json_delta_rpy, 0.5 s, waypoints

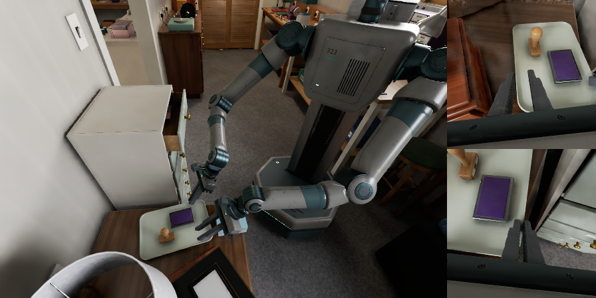R 670 -296 20, 50 -20 -84, -53 -84 -12, 7. L 767 -138 79, 58 -45 -68, -53 -84 11, 26. Camera 969 132 833, -56 -46 -69, -65 76 2

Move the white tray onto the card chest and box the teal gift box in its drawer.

{"right": {"position": {"x": -4.9, "y": 1.3, "z": 0.0}, "rotation": {"roll": -0.7, "pitch": 0.5, "yaw": 1.3}, "grip": 0.16}, "left": {"position": {"x": 1.2, "y": -2.4, "z": -9.8}, "rotation": {"roll": 0.4, "pitch": 0.2, "yaw": 0.4}}}
